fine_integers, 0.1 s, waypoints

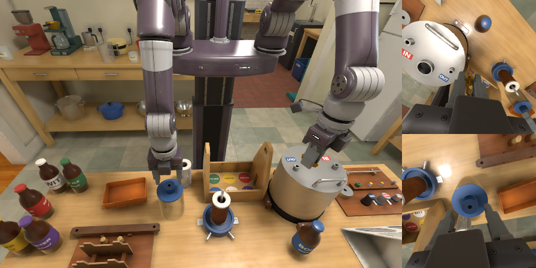R 478 -215 195, 0 0 -100, -2 -100 0, 59. L 524 183 316, -1 0 -100, 47 -88 -1, 18. Base. Camera 851 -145 695, -76 6 -64, 6 100 2
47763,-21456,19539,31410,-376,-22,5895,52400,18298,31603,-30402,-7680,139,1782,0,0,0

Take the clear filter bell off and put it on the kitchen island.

48521,-19236,23502,31410,-673,-87,7272,52354,18311,31630,-30441,-7495,98,0,10,33,0
